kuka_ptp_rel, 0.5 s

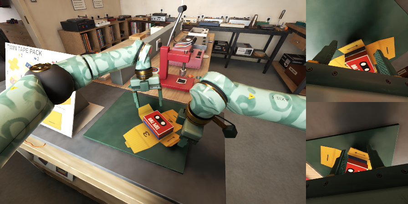R joints 98 25 -85 110 -133 102 152, 480 -31 58, 16 16 -97, -98 17 -14, 46. L joints 104 15 -92 51 -111 112 7, 621 115 61, -16 -16 -97, 14 -98 14, 89. Torso joints 240. Base. Camera 194 16 425, 76 15 -63, 19 -98 0

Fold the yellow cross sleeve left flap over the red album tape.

R: PTP_REL {A1 1.36, A2 -0.94, A3 0.54, A4 -6.24, A5 10.14, A6 -12.54, A7 -41.01}
L: PTP_REL {A1 -2.44, A2 12.70, A3 8.10, A4 24.05, A5 5.10, A6 -7.87, A7 -23.67}
L: GRIP(88.6)
